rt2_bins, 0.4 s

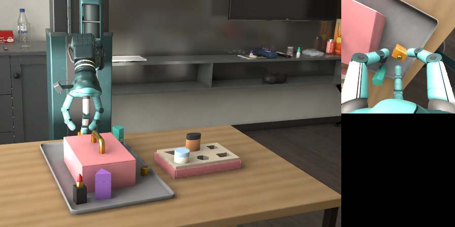R 364 -89 77, 7 -7 -99, -99 9 -8, 46, tips 0 -32 152, 27 16 153, -27 15 153. Base. Camera 1623 -352 514, -88 38 -29, 38 92 5

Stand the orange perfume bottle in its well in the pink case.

0 128 127 111 128 128 126 205 128 134 128 123 125 128 133 125 128 128 128 128
